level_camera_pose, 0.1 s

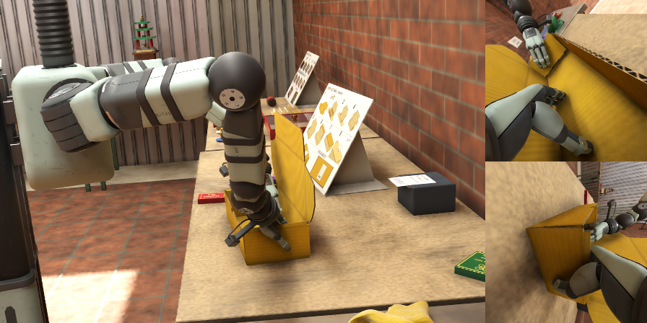R 56 500 1209, 55 82 11, -17 -2 99, 25, tips 14 25 103, 17 63 105, 3 60 105, -10 58 102. L 19 525 1424, 4 100 -3, -26 4 96, 81, tips 12 12 102, 18 -89 104, 3 -90 105, -10 -90 102. Base. Camera 537, -2 25 97, 100 7 0
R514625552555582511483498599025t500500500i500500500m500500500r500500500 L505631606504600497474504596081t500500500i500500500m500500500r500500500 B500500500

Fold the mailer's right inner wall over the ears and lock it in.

R515625552555583511483499599007t499509498i500487498m500494499r500498500 L504635607502600497474504597073t497492502m501505502
